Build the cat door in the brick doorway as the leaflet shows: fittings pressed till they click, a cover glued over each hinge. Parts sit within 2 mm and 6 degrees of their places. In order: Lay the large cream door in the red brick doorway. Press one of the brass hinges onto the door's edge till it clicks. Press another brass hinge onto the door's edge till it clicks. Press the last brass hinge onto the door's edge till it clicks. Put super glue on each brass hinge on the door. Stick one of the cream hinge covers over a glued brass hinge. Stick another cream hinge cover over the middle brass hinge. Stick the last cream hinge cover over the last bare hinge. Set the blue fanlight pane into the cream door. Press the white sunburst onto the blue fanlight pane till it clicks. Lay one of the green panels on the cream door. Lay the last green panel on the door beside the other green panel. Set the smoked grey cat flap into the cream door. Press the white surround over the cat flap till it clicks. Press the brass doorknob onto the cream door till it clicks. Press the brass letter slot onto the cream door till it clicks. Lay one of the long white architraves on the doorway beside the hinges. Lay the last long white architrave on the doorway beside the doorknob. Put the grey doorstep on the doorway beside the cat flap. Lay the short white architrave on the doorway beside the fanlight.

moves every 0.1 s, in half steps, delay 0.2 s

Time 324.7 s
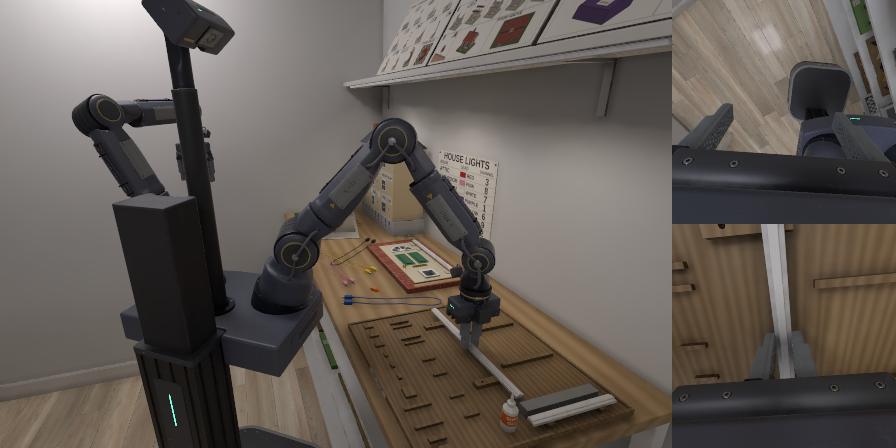C518 R573637436500600500597500526017e529517454 L375558569500600500594500465110e345500497

R498466500
R498460500
R496470513
R490486532
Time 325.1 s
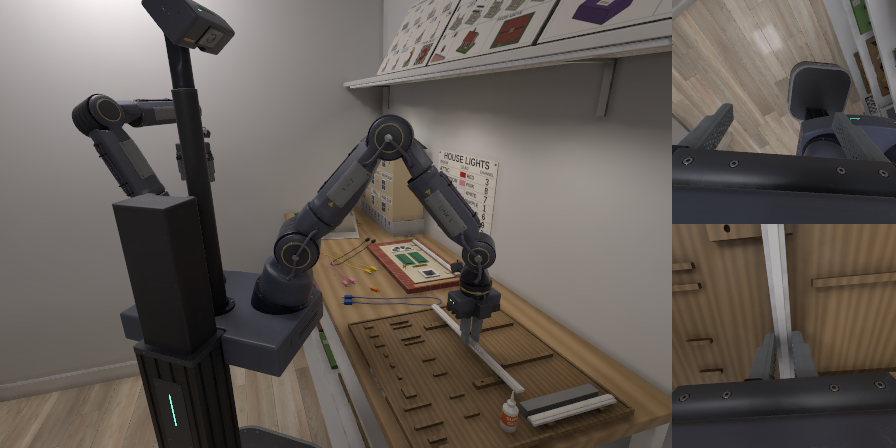C518 R573632436500600500597500526017e525513454 L375558569500600500594500465110e345500497

R484494561
R479496584
R476498596
R475500602
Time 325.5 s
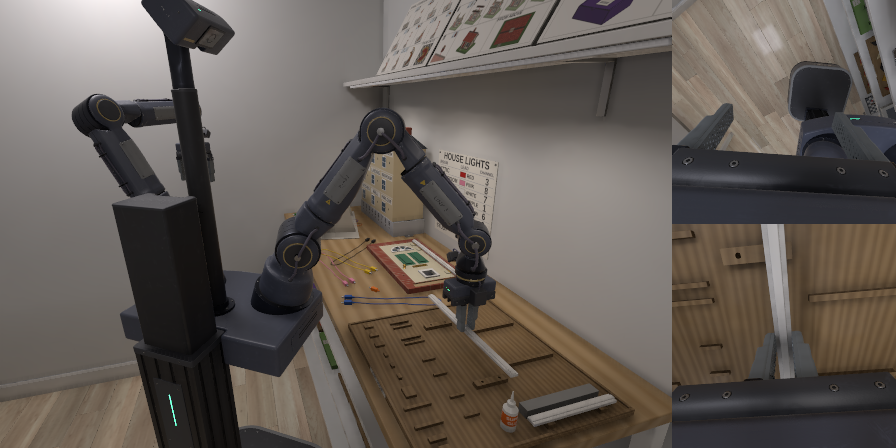C518 R572629443500600500597500526017e522511456 L375558569500600500594500465110e345500497

R476500604
R475498602
R473498600
R475498602
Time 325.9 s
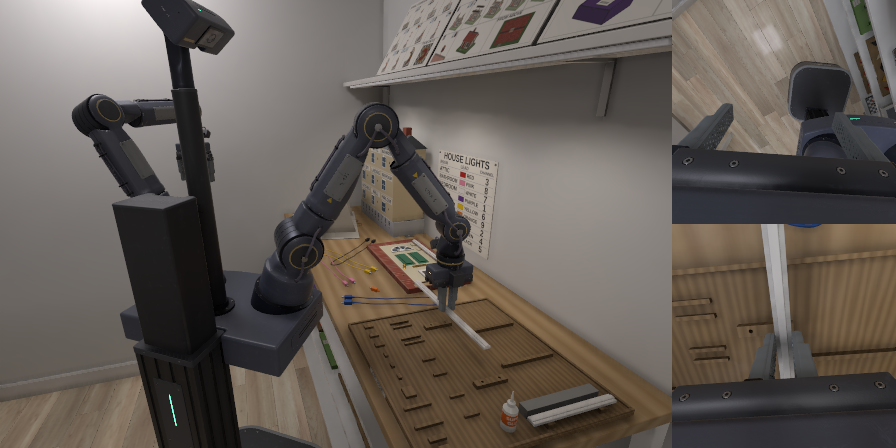C518 R566629468500600499597500526017e518508463 L375558569500600500594500465110e345500497

R475500602
R475500602
R474498604
R473498602500502500500
